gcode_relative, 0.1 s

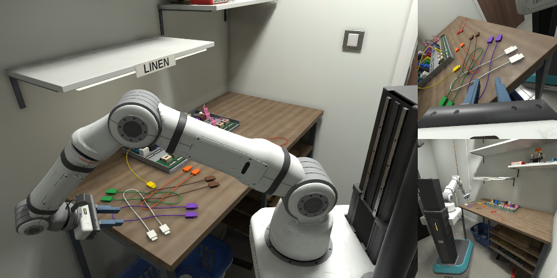R 551 -113 53, -66 -54 -52, -38 84 -39, 31. Base. Camera 269 553 651, 1 -88 -47, -100 1 -4

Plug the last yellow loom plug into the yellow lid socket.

G91 G1 X-4.5 Y-19.3 Z2.0 A2.4 B-0.1 C-8.1 S30.7
